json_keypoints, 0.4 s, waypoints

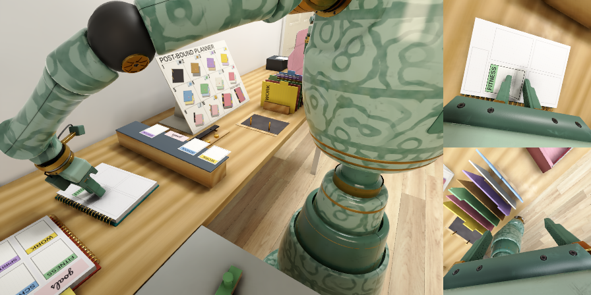R 465 -233 998, 0 0 -100, 0 -100 0, 110. L 228 675 812, 19 -33 -93, -78 -63 6, 24. Base. Camera -336 580 1232, 77 -35 -53, -42 -91 -1
{"right": {"points": [465.1, -232.5, 1117.8, 465.1, -167.5, 997.8, 464.9, -297.5, 997.8]}, "left": {"points": [205.5, 714.2, 923.4, 210.7, 661.2, 813.6, 245.2, 688.9, 810.8]}, "base": [0.0, 0.0, 0.000]}

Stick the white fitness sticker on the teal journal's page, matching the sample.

{"right": {"points": [465.3, -232.2, 1117.8, 465.3, -167.2, 997.7, 465.2, -297.2, 997.8]}, "left": {"points": [201.8, 710.8, 919.1, 201.0, 653.3, 809.8, 246.4, 689.5, 806.0]}, "base": [0.2, 0.2, 0.000]}
